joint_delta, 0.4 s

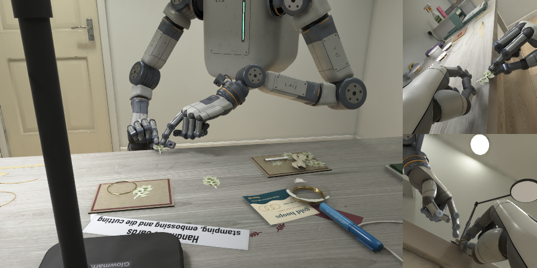R joints 21 29 -76 55 -152 -85 -168, 372 -31 10, 51 86 -5, 2 5 100, 0, tips 15 39 124, 17 51 125, 6 43 73, -10 41 65, -21 39 59. L joints -15 27 -30 135 -3 -53 22, 347 56 13, 29 -14 -95, -87 38 -32, 0, tips 33 -78 95, 29 -107 122, 6 -41 64, -10 -38 59, -22 -37 55. Torso joints 509. Camera 904 551 296, -73 -60 -32, -63 78 -2

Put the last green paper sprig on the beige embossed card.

R527653510800537792470500t501507498i501493498m501500496r500500496l501501496 L552814581430877718426500t500500500i500497499m500500500r500500500l500500501
